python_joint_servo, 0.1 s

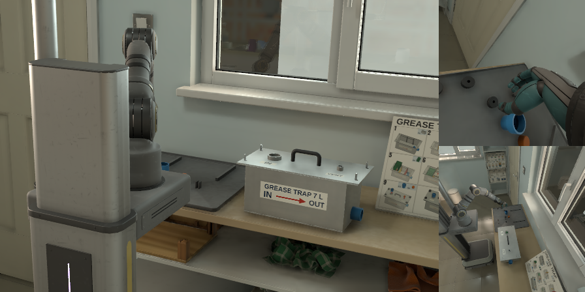R joints -27 46 0 96 -32 0 32, 531 253 78, 0 0 -100, 89 45 0, 36, tips 13 15 104, 18 64 105, 4 63 105. Torso joints 576. Base. Camera -1178 -755 692, 88 38 -28, 40 -92 3
arm.servo_j([-0.472, 0.811, -0.004, 1.681, -0.553, -0.001, 0.557])
arm.gripper.move(0.036)
arm.move_thumb(0.013, 0.015, 0.104)
arm.move_index(0.018, 0.064, 0.105)
arm.move_middle(0.004, 0.063, 0.105)
torso.move(0.576)
base.move(0.000, 0.000, 0.000)

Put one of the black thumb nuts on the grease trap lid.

arm.servo_j([-0.527, 0.880, -0.073, 1.665, -0.523, -0.060, 0.574])
base.move(0.000, 0.000, -0.001)
